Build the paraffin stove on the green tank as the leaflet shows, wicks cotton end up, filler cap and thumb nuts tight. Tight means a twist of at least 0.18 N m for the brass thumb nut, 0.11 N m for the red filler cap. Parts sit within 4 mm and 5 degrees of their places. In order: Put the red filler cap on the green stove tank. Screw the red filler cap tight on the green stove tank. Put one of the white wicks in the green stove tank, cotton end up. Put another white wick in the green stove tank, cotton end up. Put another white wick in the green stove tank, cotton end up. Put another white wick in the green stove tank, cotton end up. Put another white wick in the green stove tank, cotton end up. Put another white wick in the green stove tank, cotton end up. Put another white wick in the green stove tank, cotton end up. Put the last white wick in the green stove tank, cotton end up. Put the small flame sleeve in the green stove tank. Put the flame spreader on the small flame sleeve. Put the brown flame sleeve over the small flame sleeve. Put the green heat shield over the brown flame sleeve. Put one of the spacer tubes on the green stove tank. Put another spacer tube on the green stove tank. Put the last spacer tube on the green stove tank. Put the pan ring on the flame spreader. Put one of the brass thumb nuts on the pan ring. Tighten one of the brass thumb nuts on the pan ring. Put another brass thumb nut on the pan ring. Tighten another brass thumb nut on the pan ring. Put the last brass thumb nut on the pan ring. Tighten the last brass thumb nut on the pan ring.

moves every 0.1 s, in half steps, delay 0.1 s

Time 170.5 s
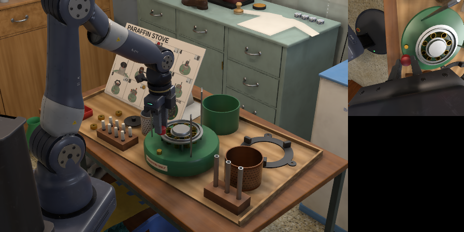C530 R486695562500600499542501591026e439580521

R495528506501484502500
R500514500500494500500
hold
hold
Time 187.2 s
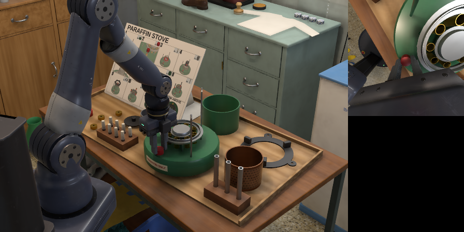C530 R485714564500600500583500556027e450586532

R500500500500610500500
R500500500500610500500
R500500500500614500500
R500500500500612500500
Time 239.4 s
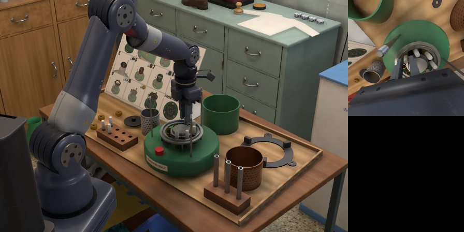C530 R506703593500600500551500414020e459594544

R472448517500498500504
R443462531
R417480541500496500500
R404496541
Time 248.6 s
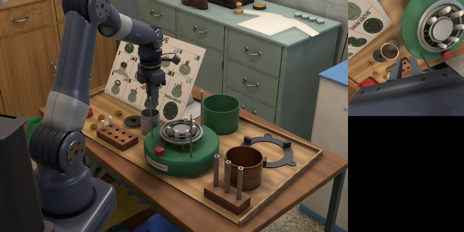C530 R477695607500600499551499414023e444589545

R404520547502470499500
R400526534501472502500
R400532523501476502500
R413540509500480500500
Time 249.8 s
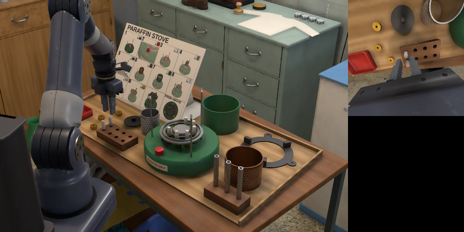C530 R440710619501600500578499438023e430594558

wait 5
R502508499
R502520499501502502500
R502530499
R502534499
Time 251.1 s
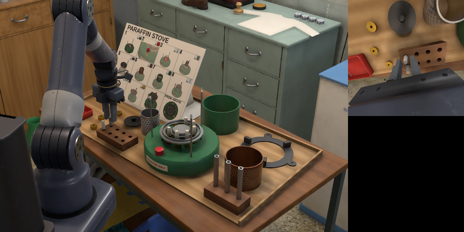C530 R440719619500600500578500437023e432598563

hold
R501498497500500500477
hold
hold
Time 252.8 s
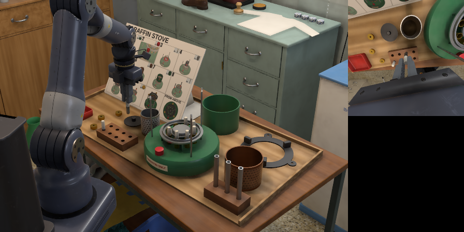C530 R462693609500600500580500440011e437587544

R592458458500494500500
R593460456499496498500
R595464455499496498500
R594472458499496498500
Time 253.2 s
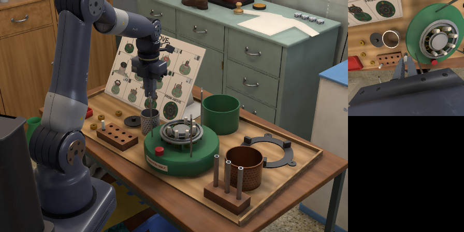C530 R480685601500600500582500442011e441585538

R584492461499496498500
R569512467
R540522481
R517524493
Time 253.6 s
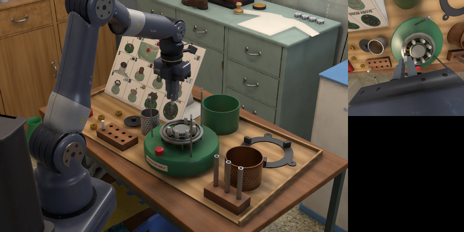C530 R497685593500600500583500444011e448586536

R503514497
R499504498500498500500
hold
hold
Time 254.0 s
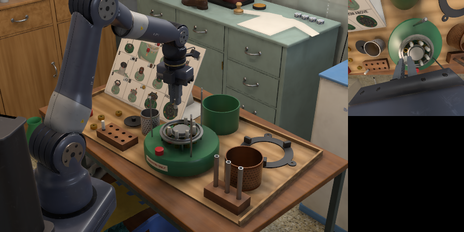C530 R498688593500600500583500445011e450587537

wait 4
R497500499
hold
R500500500
hold
R499502498
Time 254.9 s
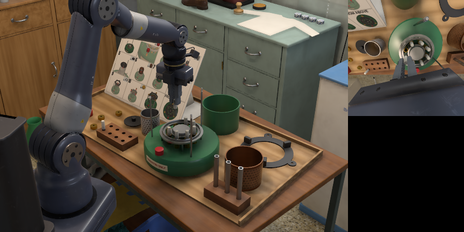C530 R498688593500600500583500445011e450587537

R499512498
R500524500
R500532500500502500500
R499534498
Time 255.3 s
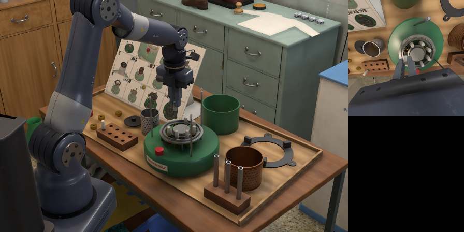C530 R498692593500600499583500445011e451589539

R499530498
R500526500
R499530498
R499538498
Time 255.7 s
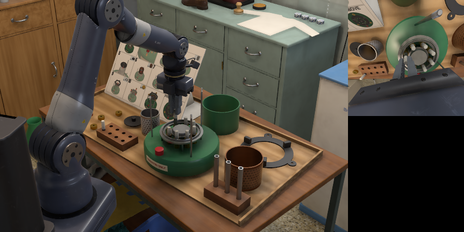C530 R498698593500600499583500444011e453590541

R500534500
R500524500
R499512498
hold
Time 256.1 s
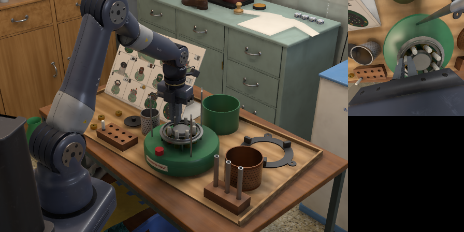C530 R498705593500600499583500444010e455592544

hold
R499500498
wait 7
R499500498500500500514
R499500498500500500509
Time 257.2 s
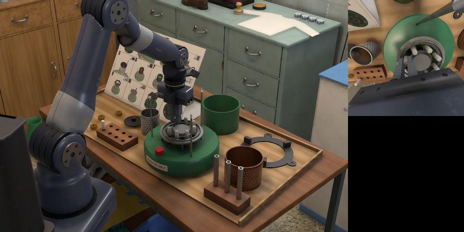C530 R498705593500600500583500444011e455592544

R500498500
hold
hold
hold
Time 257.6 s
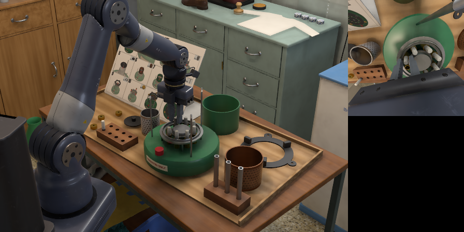C530 R498705593500600500583500444019e455592544

R499484498
R497468499
R490456507
R476450518500500500504
R450464535
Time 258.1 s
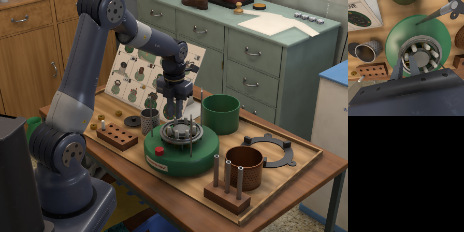C530 R497699594500600500583500444019e453590542

R423486548
R409500550
R405508545
R403512537
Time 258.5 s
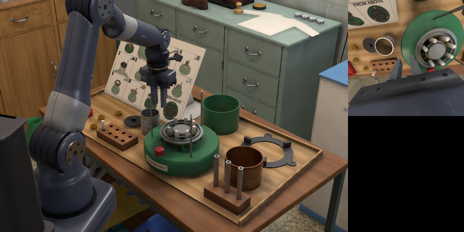C530 R482695603501600499583499444023e445589543

R399516532
R397518526
R400518521
R400522515
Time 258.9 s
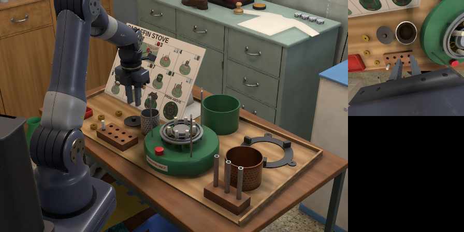C530 R458699611501600499583499444023e435589548

R402528508
R415534502
R434538498
R463532497
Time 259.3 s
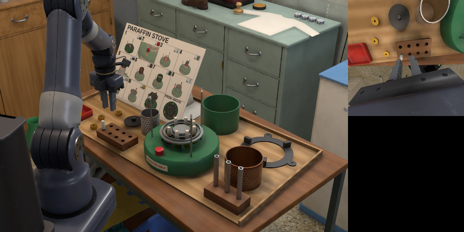C530 R439704613501600499583499444023e429590551

R484524497501498502500
R497512497
hold
hold
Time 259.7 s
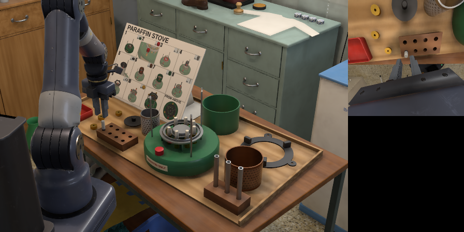C530 R434710613500600500583499445023e428591554

hold
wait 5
R502510499
R504520501500502500500
R504530501
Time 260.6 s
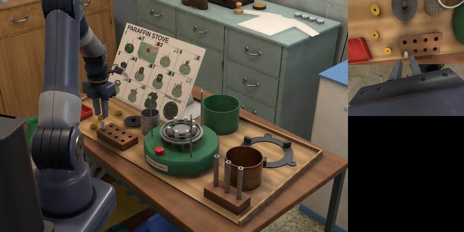C530 R434711613500600500583500445023e428592554

R502534499
R499530498
R499518498
R501508497
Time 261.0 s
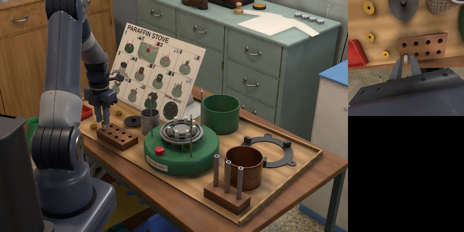C530 R434718613500600499583500444023e428595559

hold
hold
R500498500500500500477
hold
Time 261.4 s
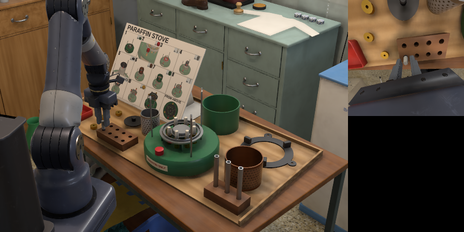C530 R435719613500600500583500444023e429595560

hold
hold
hold
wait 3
R501482497
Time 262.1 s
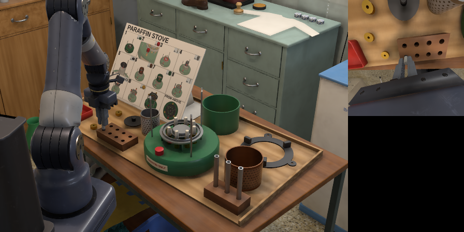C530 R434719613500600500583500444010e428595560

R501462497
R504440499
R510426499500502500500
R539424496500506500500
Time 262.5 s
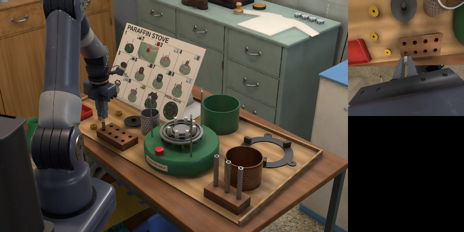C530 R436707613500600500583500444010e428590552

R569432493500510500500
R588442485500512500500
R593450477500514500500
R597454469500516500500
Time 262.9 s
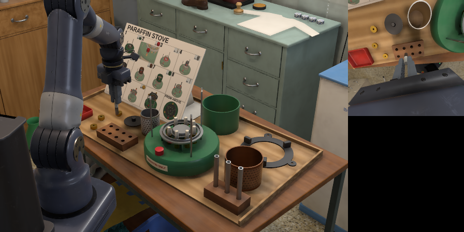C530 R453694610500600500577500436010e434586544

R597454463499518498500
R595458457499518498500
R594464451499518498500
R591472444499516498500
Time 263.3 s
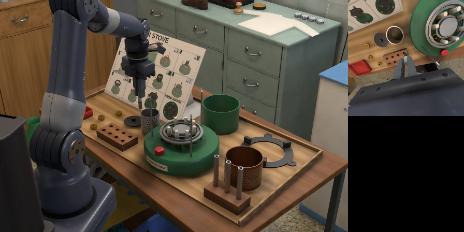C530 R474685601500600500568500427010e439584536

R588480439500516500500
R574498441500512500500
R557516448497508499500
R533526464497506499500
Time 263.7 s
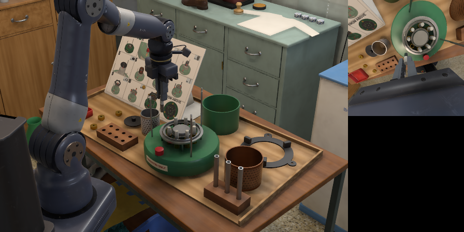C530 R490684589500600500561500420010e444584532

R512526484
R503516495
hold
hold
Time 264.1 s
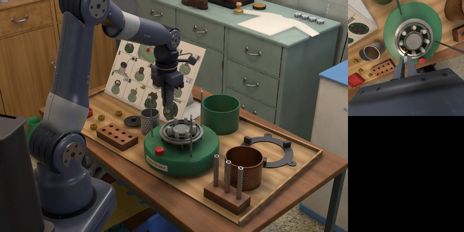C530 R492688587500600499560500420010e445584532

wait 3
R500510500
R502524499502502499500
R502534499
R502534499
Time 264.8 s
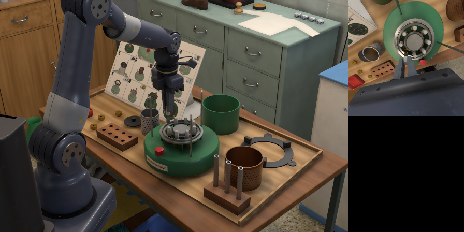C530 R492691587500600500559500419010e446585533

R500530500
R500526500
R500532500
R499538498
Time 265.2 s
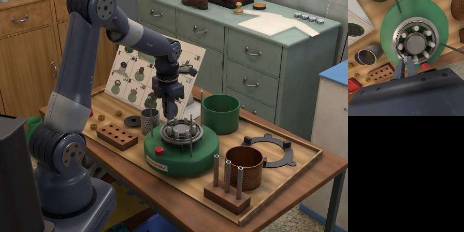C530 R492698587500600500559500419010e449587536

R499534498
R500522500
R499510498
hold
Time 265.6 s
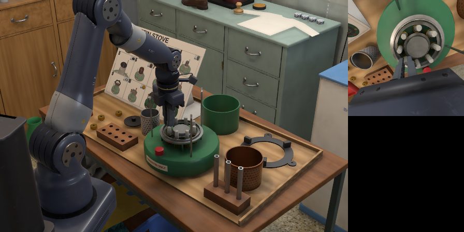C530 R492705587500600500559500419010e451589539

hold
hold
R500500500500500500515
R500500500500500500509
hold
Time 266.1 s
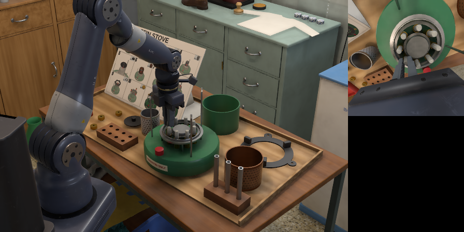C530 R492705587500600500559500419016e452589540

R499498498
hold
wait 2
R500486500
R500470500500500500510
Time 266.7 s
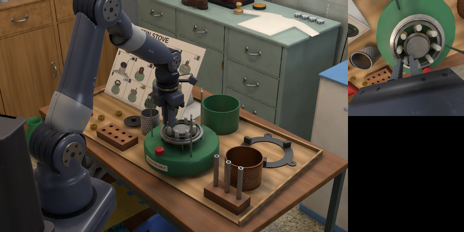C530 R492705587500600500559500419019e452589540

R495454506
R490446516500500500529
R479460538
R466482563500500500540
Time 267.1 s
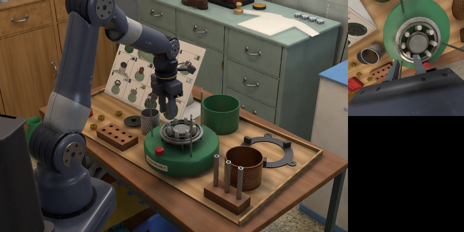C530 R491695590500600500559500419043e448586536

R456500579
R455510583500500500530
R457520583
R458528578
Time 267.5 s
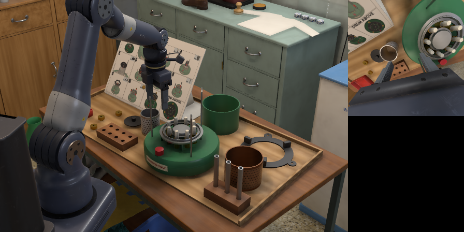C530 R482695607501600500559499419079e446589545

R465538561
R477542541
R490536522
R497522505
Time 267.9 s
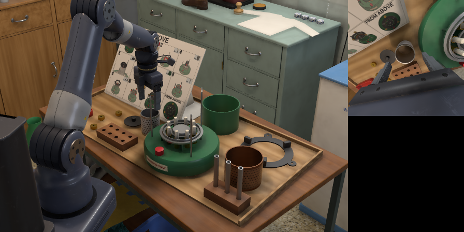C530 R475704620501600499559499419086e446596556

R499510498
R499502498
hold
hold
hold
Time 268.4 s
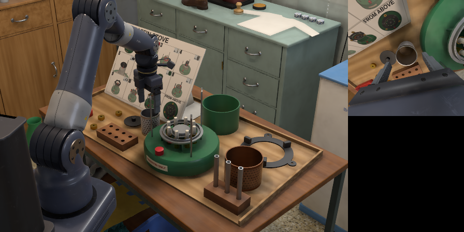C530 R475706620501600500559500419086e446597558

R501514497
R501532497499498503500
R501542497
R501542497500500500500
R501536497
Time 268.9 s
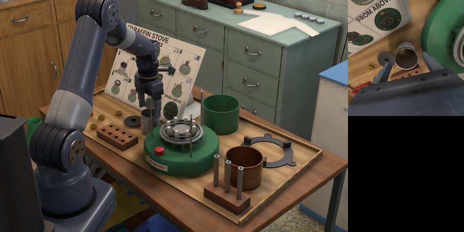C530 R475712620499600499560500420086e448600561

R499524498
R499512498
hold
hold
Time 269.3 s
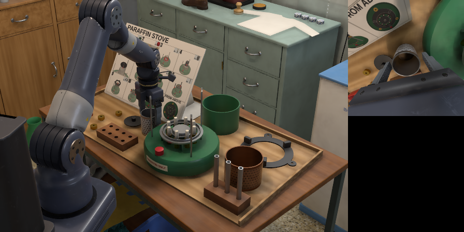C530 R475718620500600499560500420086e449603563

R499498498500500500460
R499498498500500500460
R501498497502500499460
R501498497502500499460
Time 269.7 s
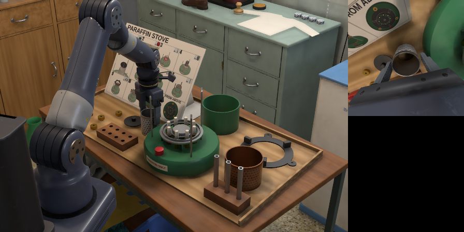C530 R475718620500600499560499420073e449603563

R499498498500500500460
R500498500500500500490
R500498500500500500490
R499498498500500500490
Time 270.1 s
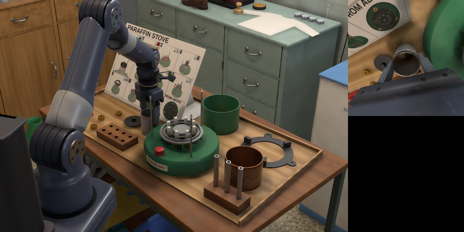C530 R476718620500600500560500420066e449603563

hold
hold
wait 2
R501482497
R501460497
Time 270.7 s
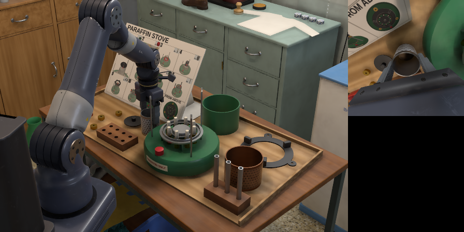C530 R476717620500600500560500420066e449602562

R503430495
R507408489
R517402474
R528404457
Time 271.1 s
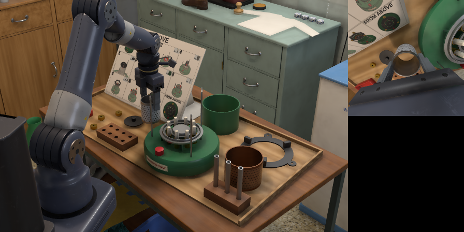C530 R477699617500600500560500420066e446594553

R541416443
R548428432
R554440426
R559450421
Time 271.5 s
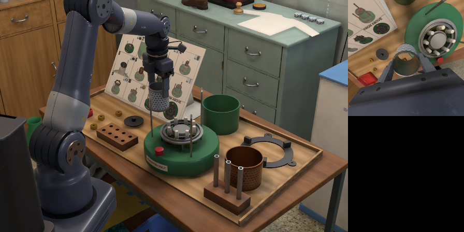C530 R486684605500600500560500420066e445588543

R560464418
R560474418
R550498432
R538520448
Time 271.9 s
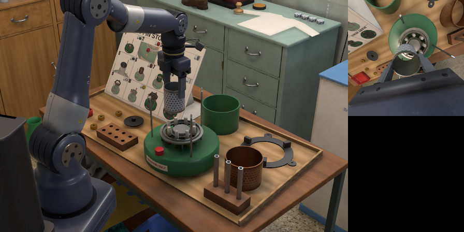C530 R499677588500600500559500420066e446584532

R521528472
R505524490
R499514498
hold
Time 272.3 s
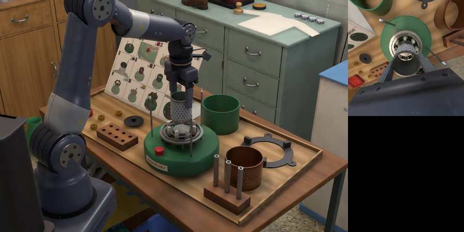C530 R503683583500600500559500420066e448585531

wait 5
R500500500
hold
hold
hold
R497510499
R497524499
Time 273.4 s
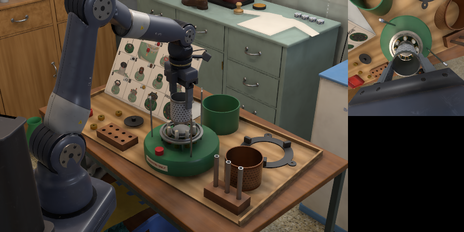C530 R502683583500600500559500420066e449585531

R499532498
R499534498502502499500
R500530500
R500526500
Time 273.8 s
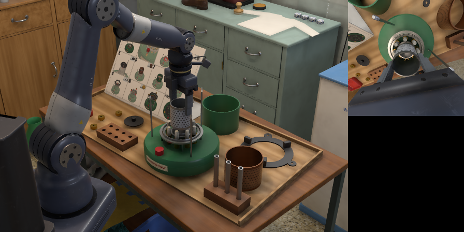C530 R502691583500600500559500419066e451586533

R500518500
R499514498
R499508498
hold
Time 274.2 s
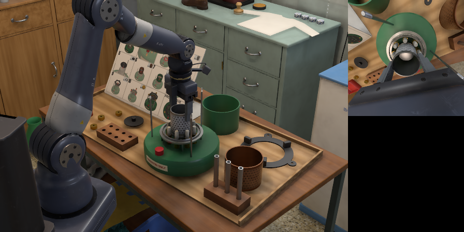C530 R502694583500600500559500419066e452587535

hold
R499500498499500498514
R499500498499500498512
R499500498500500500500
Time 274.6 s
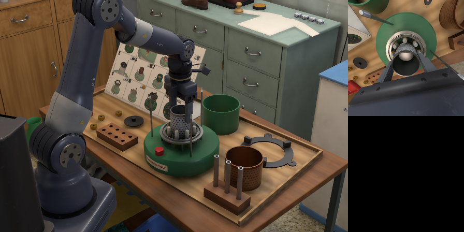C530 R502695583501600500559499419073e452587535

hold
R500500500
hold
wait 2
R499482498
